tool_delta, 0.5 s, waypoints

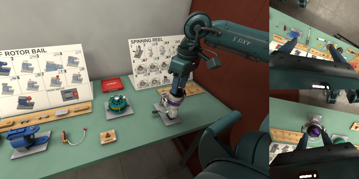R 166 263 347, 1 100 0, -76 0 -65, 45. L -489 91 43, 0 100 0, -88 0 -48, 110. Base. Head -29 38. Camera 445, 0 62 79, 100 0 0

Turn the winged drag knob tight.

R500500500500500501455 L500500500 B500500500 E502500
